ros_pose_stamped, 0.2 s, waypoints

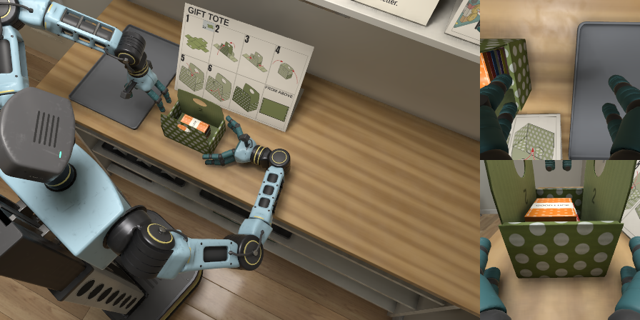R 464 -60 832, -25 95 -17, 97 25 0, 112, tips 19 -78 124, 19 78 124, -19 78 124, -19 -78 124. L 401 170 918, 1 -1 -100, -26 97 -2, 103, tips 18 60 131, 19 -59 131, -19 -60 131, -19 59 132. Base. Camera 69 -489 1929, 32 27 -91, 66 -75 1
right_pose: {position: {x: 0.4637, y: -0.0600, z: 0.8315}, orientation: {x: -0.467, y: -0.606, z: -0.393, w: 0.510}}
right_gripper: {position: 0.1117}
right_thumb: {thumb_x: 0.0187, thumb_y: -0.0784, thumb_z: 0.1237}
right_index: {index_x: 0.0186, index_y: 0.0783, index_z: 0.1236}
right_middle: {middle_x: -0.0186, middle_y: 0.0779, middle_z: 0.1241}
right_ring: {ring_x: -0.0186, ring_y: -0.0775, ring_z: 0.1239}
left_pose: {position: {x: 0.4007, y: 0.1701, z: 0.9181}, orientation: {x: -0.129, y: 0.992, z: -0.007, w: 0.003}}
left_gripper: {position: 0.1032}
left_thumb: {thumb_x: 0.0183, thumb_y: 0.0601, thumb_z: 0.1315}
left_index: {index_x: 0.0186, index_y: -0.0593, index_z: 0.1314}
left_middle: {middle_x: -0.0186, middle_y: -0.0596, middle_z: 0.1314}
left_ring: {ring_x: -0.0186, ring_y: 0.0595, ring_z: 0.1316}
base: {forward: 0.0000, left: 0.0000, turn_left: 0.000}

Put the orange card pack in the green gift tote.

right_pose: {position: {x: 0.4725, y: -0.0920, z: 0.8370}, orientation: {x: -0.467, y: -0.606, z: -0.393, w: 0.509}}
right_thumb: {thumb_x: 0.0187, thumb_y: -0.0782, thumb_z: 0.1239}
right_index: {index_x: 0.0186, index_y: 0.0789, index_z: 0.1233}
right_middle: {middle_x: -0.0186, middle_y: 0.0786, middle_z: 0.1238}
right_ring: {ring_x: -0.0186, ring_y: -0.0788, ring_z: 0.1234}
left_pose: {position: {x: 0.3915, y: 0.2164, z: 0.9506}, orientation: {x: -0.130, y: 0.992, z: 0.000, w: -0.001}}
left_gripper: {position: 0.1117}
left_thumb: {thumb_x: 0.0183, thumb_y: 0.0664, thumb_z: 0.1314}
left_index: {index_x: 0.0186, index_y: -0.0660, index_z: 0.1313}
left_middle: {middle_x: -0.0186, middle_y: -0.0662, middle_z: 0.1313}
left_ring: {ring_x: -0.0186, ring_y: 0.0661, ring_z: 0.1315}
